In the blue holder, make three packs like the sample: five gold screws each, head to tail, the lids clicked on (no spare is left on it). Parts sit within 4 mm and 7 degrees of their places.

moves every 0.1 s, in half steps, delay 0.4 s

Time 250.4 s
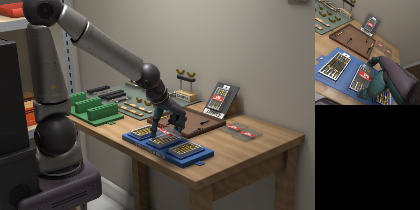C519 R501649619485599506578508562084t515498624i524596625m506596625r490543556l478542551e427541569

R490500500
R488500501
R488500501
R488502501498500492500
R488506501494498485500
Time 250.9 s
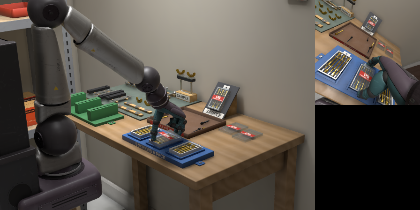C519 R501651619485599506578508563084t515498624i524596625m506596625r490543556l478542551e429541567

R488508501493498477500
R490510500493498477500t501512501i500490501m500491500
R496508499494500483500
R500506498
hold
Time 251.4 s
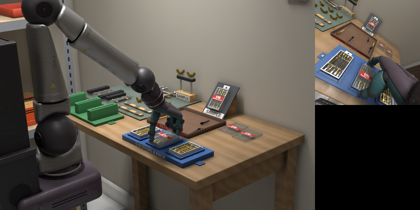C519 R499652620492600504578504563083t514499624i523597625m506597625r490543556l478542551e422541575

hold
hold
hold
Rt500506501i500496501m500496501
Rt499500500i500499500m500499500
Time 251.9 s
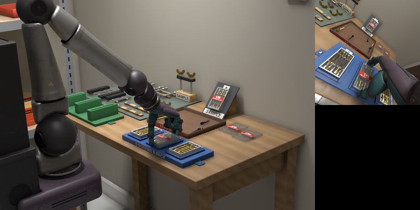C519 R499653620500600501578500563083t515498624i524596625m506597625r490543556l478542551e420541577

Rt500498500i500502500m500502500
Rt500496500i500504500m500504500
Rt500490499i500506500m500510500r500499502l500499501
Ri500506500r500497503l500499503
Rt500495499i500505499m500505500r500498506l500499503
Rr500499504l501499505
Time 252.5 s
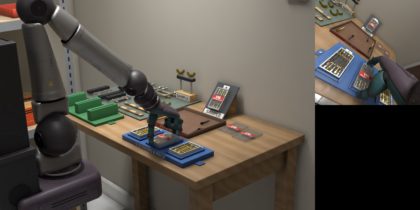C519 R499653620500600501578500563089t515495624i524599625m506599625r490543556l478542551e420541577

Ri500501500m500499500l500500503
Rr500500502l500500503
Rr500500502
Rr500500502
Rr500500502l500500501
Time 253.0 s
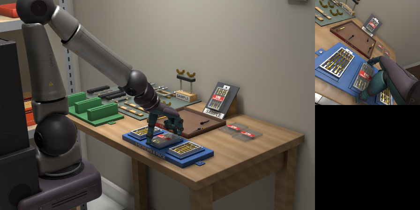C519 R499653620500600501578500563096t515487623i524606624m506607625r490541562l478540556e420541577

Rr500500502
R501496498r500500502
R501488498l501499501
R500478498
R500466498
R507468504e472506519
R525478513e519498483
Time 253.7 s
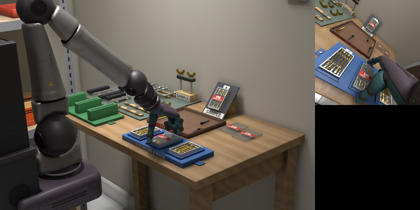C519 R499652620500600501578500563096t515487623i524606624m506606625r490540566l478540559e419541578

R540490522e567490442
R546490522e589490414
R544492523e593496405
R540492524501500498500e584502421
R536500522
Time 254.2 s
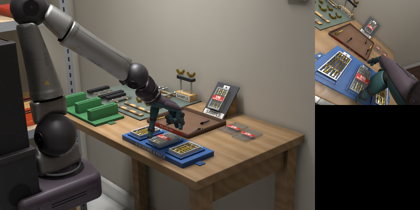C519 R502648621499600500578500563096t515487623i524606624m506606625r490540566l479539559e418542579

R536500521
R533502519
R533500519
R542500523e556510493
R568498538
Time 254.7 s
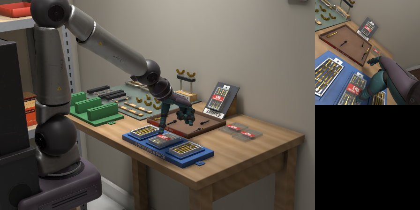C519 R511647626500600501578500563096t515487623i524606624m506606625r490540566l479539559e434542565

R597498554
R616500566500500498500
R621502571
R623502570
R623502570
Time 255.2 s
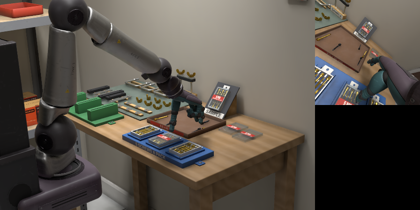C519 R522646632500600501578500563096t515487623i524606624m506606625r490540566l479539559e448545565

R622504568
R611512565
R587528548
R557536532501500496500
R528528516
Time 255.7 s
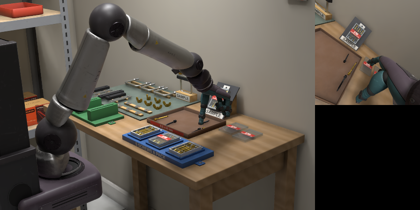C519 R547647647500600501578500563096t515487623i524606624m506606625r490540566l479539559e471554573

R512514507501500498500
hold
hold
hold
R498498499
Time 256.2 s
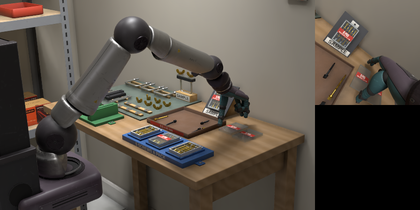C519 R559653654501600501578499563096t515487623i524606624m506606625r490540566l479539559e481562579

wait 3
R500512498
R500526500
R500534500
R500532500
R500524498
R500518498
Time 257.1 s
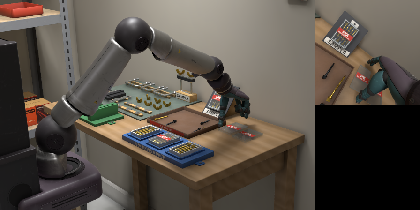C519 R560654654501600501578499563096t515487623i524606624m506606625r490540566l479539559e482563579

hold
hold
hold
hold
Rt500505501i500492501m500494500
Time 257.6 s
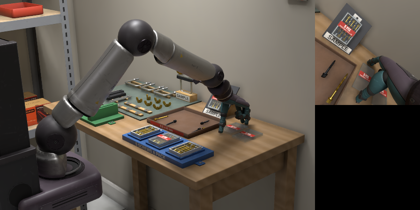C519 R560659654501600501578499563096t515487623i524606624m506606625r490540566l479539559e484565580

hold
Rt500506501i500493500m500494500
Rt500506501i500495500m500494500
Ri500494500m500494500
Ri500494500m500494500
Rt500498500i500499500m500494500
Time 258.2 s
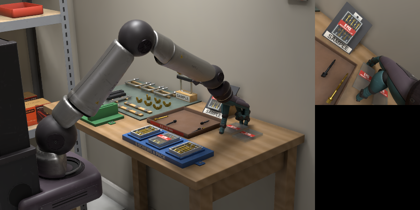C519 R560660654501600501578499563093t515492624i524598625m506601625r490540566l479539559e484565580

Rm500494500
Rm500494500
Rt500506501i500496500m500499500
Rt500512502i500494501m500498501r500500498l500500499
Rt500516503i499493501m500496501r500500497l500500497
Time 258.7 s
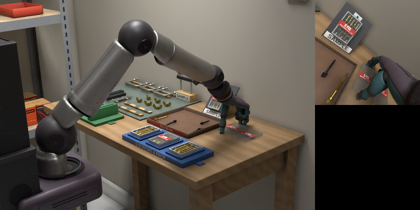C519 R560660654501600501578499563087t515492624i524594625m506594625r490540566l479539559e484565580

R498496500t500514502m500495500l501500497
R498488500i499493501m500494500r500500497
R498476500r500500497l501501498
R500464498l500500498e493492489
R493452496i500492500r500500497l500500498e488486484
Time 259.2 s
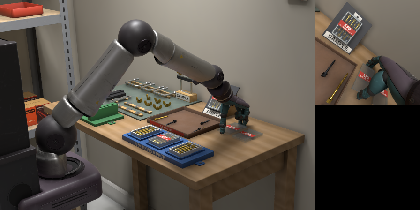C519 R560659654501600501578498563084t515494625i524593625m506593625r490540563l479539557e484565580

R482442494500500502500l500500498e479478480
R455440490501500504500i500493500r500501497l500501498e460464476
R420448484501500506500e440452473
R390466476502502508500e423446470
R373480474504502507500r499501498l500501499
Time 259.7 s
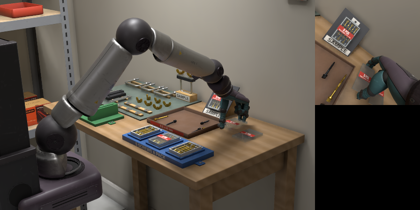C519 R559653654501600501578499563084t515494624i524592625m506593625r491540559l479540554e481562578

R366492471504500509500
R364498472504500509500
R362500470502500510500
R364500470502500510500t501513502r500502499l500500499
R364500470502500510500
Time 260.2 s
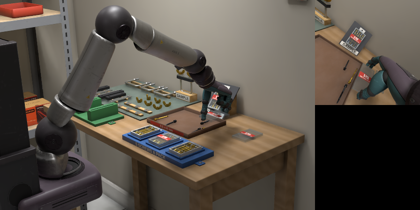C519 R538646650497600503578501562084t515494624i524592625m506593625r490542557l478541552e466552572

R364500470502500510500
R370502472502500508500
R382500476502500508500
R394502477502500508500
R411508479502500508500
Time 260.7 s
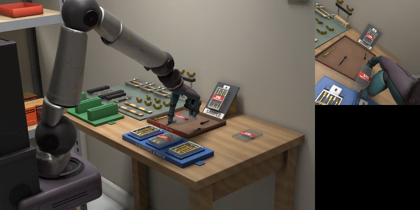C519 R510646644491599505578504562084t515494624i524592625m506593625r490543555l478541551e445544568

R426512482
R450510489
hold
R491500498502500501500
R498500499
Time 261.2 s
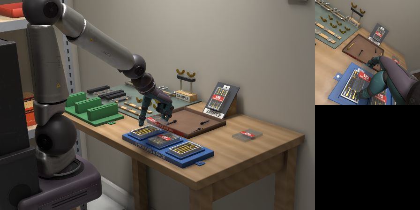C519 R489647640486599506578507562084t515494624i524592625m506593625r490543555l478541551e421541573

hold
hold
hold
R502508500497500503500
R504516501
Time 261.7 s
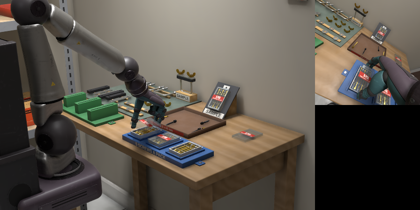C519 R486647640485599507578507562084t515494624i524592625m506593625r490543555l478541551e417542574

R504520501
R502520501
R500514500
R498508500
R496502499
R490500500
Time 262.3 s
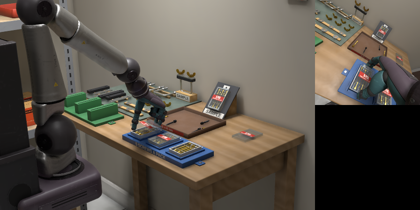C519 R486650640484599506578509562084t515494624i524592625m506593625r490543555l478541551e424541572

R488500501
R488500501
R490502500498498492500
R490504500494498485500
R488506501493498477500
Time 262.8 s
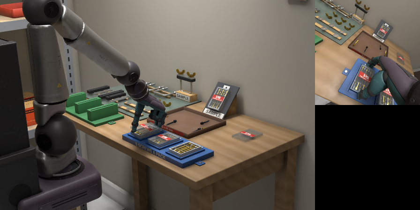C519 R485651640484599506578509562084t515494624i524593625m506593625r490543555l478541551e424541572

R488508501493500477500
R494508499494500483500
R498506499t501511502i500491501
R501504498
hold
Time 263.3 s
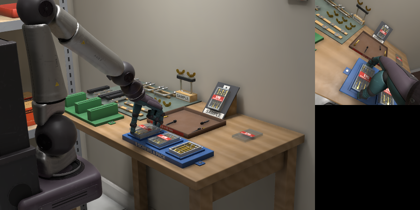C519 R484652640493600503578504562084t514495625i524594625m506594625r490543555l478541551e418542575

hold
hold
hold
Rt501506501i500496500m500497500
Rt500501500i500500501m500500501
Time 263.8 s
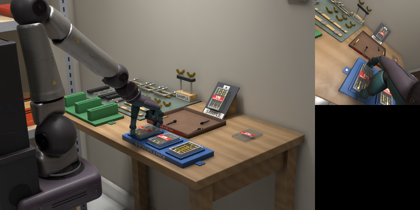C519 R484653640499600501579500562084t514494625i524593625m506593625r490543555l478541551e416542577

Rt500498500i500502500m500502500
Rt500496499i500504500m500504500
Rt500495498i500512498m500512499r500499502l500499501
Rt501496499r500496504l501498505
Ri500506499r500499505l501499504
Ri500501500m500502500r500499503l501498504
Rr500501504l500499504
Rr500500504
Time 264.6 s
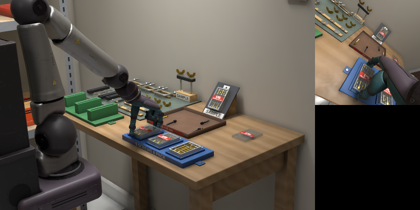C519 R484653640499600501578501562096t514490623i524603625m506603625r490543557l478541551e416542577

Rl500501503
Rr500500502l501500502
R500496500l501500501
R500488500r500499501
R500478498r500499501
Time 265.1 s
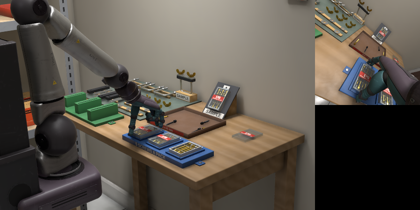C519 R484653640499600501578501562096t515488623i524606624m506607625r490541563l478539558e416542577

R500468498
R516468496
R543476498
R567486497500500500500
R579492496e617494455
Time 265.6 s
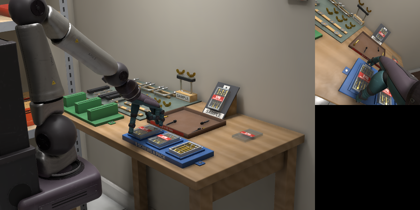C519 R484650640499600501578501562096t515488623i524606624m506607625r490540566l479539559e413542576

R581494496
R579496496
R591500495
R614502494500500498500
R634502494
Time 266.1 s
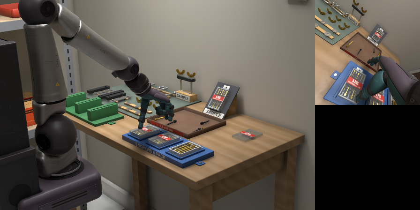C519 R496647640498600501578501562096t515488623i524606624m506607625r490540566l479539559e428541570

R646502493500500498500
R650502492
R650502492499500496500e620554476
R650500492e614562478
R650500492
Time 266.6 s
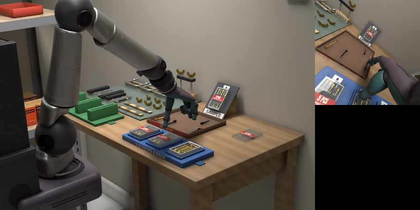C519 R519647639498600501578501562096t515488623i524606624m506607625r490540566l479539559e452546564

R648502493
R644508493
R624520494
R591536495
R552536496
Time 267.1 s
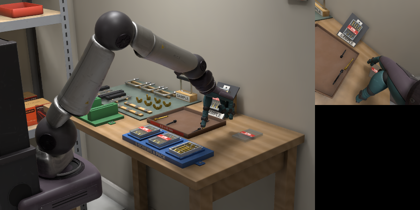C519 R550647638499600500578500562096t515488623i524606624m506607625r490540566l479539559e476558559

R524524499
hold
hold
hold
hold
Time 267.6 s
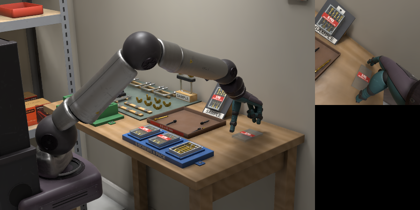C519 R568653637500600500578500562096t515488623i524606624m506607625r490540566l479539559e488570560

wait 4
R498496499
hold
hold
R498498500
hold
hold
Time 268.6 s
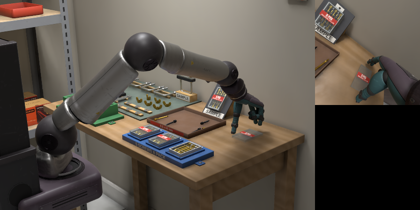C519 R568653637500600500578500562096t515488623i524606624m506607625r490540566l479539559e488570560

R502512500501500498500
R506524501
R506532501
R504530501500498498500
R500524500
R498518500
hold
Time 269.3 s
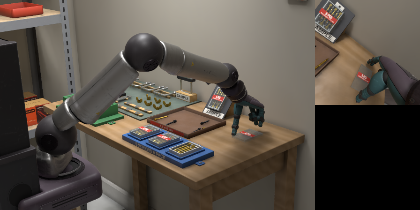C519 R569656637501600501578499562096t515488623i524606624m506607625r490540566l479539559e490571561

hold
hold
hold
hold
R498500499
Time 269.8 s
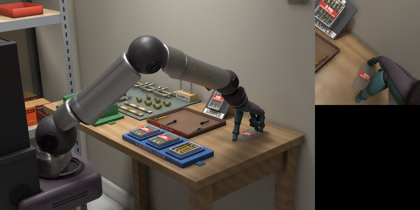C519 R569660637502600501578498563096t515488623i524606624m506607625r490540566l479539559e491572561

R498502499m500499500
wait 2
Rt500505501i500491501m500494500
hold
Ri500492501m500494501
Rt500508501i500494500m500493501
Rt500508501i500494500
Ri500495500
Rt500501500i500501500m500494500
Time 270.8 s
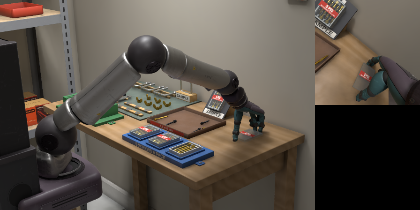C519 R569660637502600501578498563094t515491624i524597625m506603625r490540566l479539559e491572561

Ri500501500
Rm500494500
Rm500494501
hold
Rm500494501
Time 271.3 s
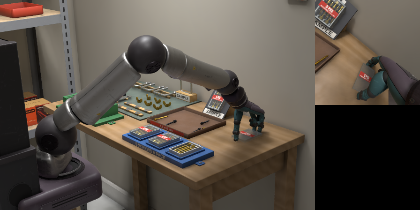C519 R569660637502600501578498563088t515493624i524595625m506597625r490540566l479539559e491572561

Rm500495500
Rt500502501
Rt500507501i499496500m500499500
Rt500512502i499494501m500497500r500500498l500501498
Rt500516502i499493501m500494500r500500497l501500497
Ri500493501l501500497
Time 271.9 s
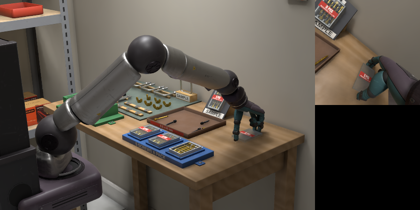C519 R569660638502600501578498563087t515493624i524595625m506595625r490540566l479539559e491572561

R500498498r500500497l501500497
R498490499r500500497
R498478499
R498464500r500500497l500500498
R493452496e487488487
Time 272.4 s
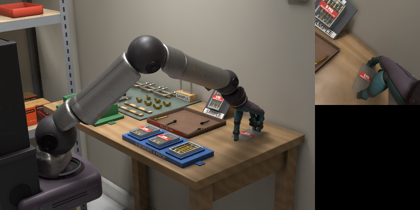C519 R569660637502600501578498563084t515495624i524594625m506594625r490540563l479539556e491572561

R483440490502502501500e479480478
R463440472503502503500r500501498l500501498
R433448452504500507500
R411464432502500510500
R396480421502500510500r499501499l500501499
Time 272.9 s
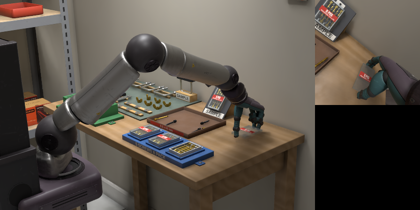C519 R569654637502600501578498563084t515496624i524594625m506594625r490540559l479539553e488570559

R389492419502500510500
R387500417505500511500e412466428
R387502417505500511500t501514502r500502499l500501500e409472427
R387502417505500511500e405478427
R387500417503500512500e402482432
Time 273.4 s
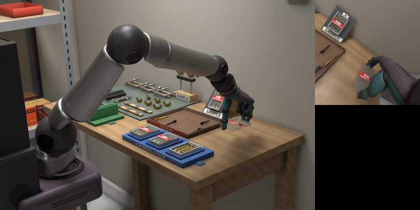C519 R554646626497600503578501562084t515496624i524594625m506594625r490541557l478541551e474560548

R389500419503500512500e398490433
R399504427502500510500e408498439
R419510441504500507500e427504449
R443510460
R468508479501500504500
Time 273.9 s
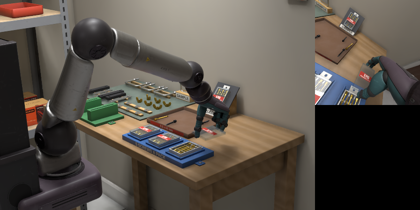C519 R531646610490599506578504562084t515496624i524594625m506594625r490543556l478542551e454555534

hold
hold
R498500499
hold
hold
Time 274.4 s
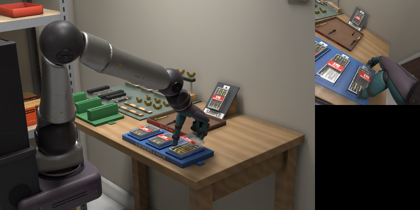C519 R517648600486599507578506562084t515496624i524594625m506594625r490543556l478542551e444555528

hold
R500506502499500502500
R500512502
R500518502
R500518502
hold
R498506500t501513502
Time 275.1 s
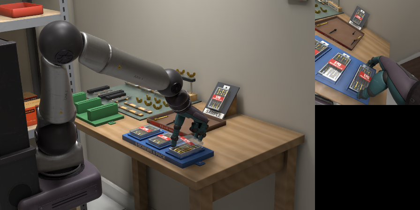C519 R517649600485599507578508562084t515496624i524594625m506594625r490543556l478542551e444555528

R494502499
R490502500
R488500501
R488500501
R488502503496498493500
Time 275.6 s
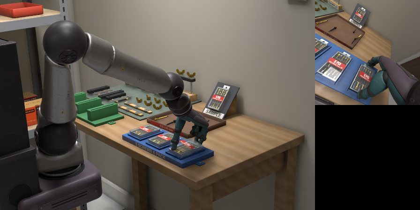C519 R517651600485599506578508562084t515495625i524594625m506594625r490543556l478542551e446555528

R488504501494498485500
R488508501493498477500t501511501i499491501m500492501
R490508500492500475500
R494508501
R498506500496500491500
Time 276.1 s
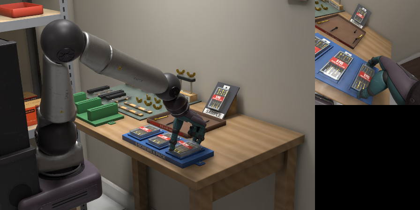C519 R515651601488599505578506562084t515497625i524595625m506595625r490543556l478542551e443554530

R501504498
hold
hold
hold
Rt500509501i500494501m499495500
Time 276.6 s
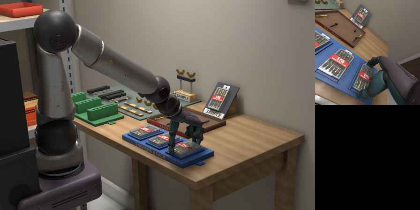C519 R515653601499600502578500562084t515496624i524595625m506595626r490543556l478542551e440550536

Rt500503500i500498500m500498500
Rt500499500i500501500m500501500
Rt500497500i500503500m500503500
Rt500495500i500505500m500505500
Rt500493499i500510499m500511500r500498504l501498503
Rm500508500r500499503l500499503
Rt499498499i499504499r500498507l500499504
Rm500501499r500500504l500499502
Rr500500504l500500502
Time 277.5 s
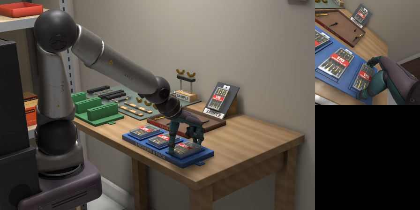C519 R515653600499600501578500562094t516491624i524600625m506600626r490543556l478542551e440550536

Rr500500502l501498503
Rr500500502
Rl501499503
Rr500499501
Rr500499501
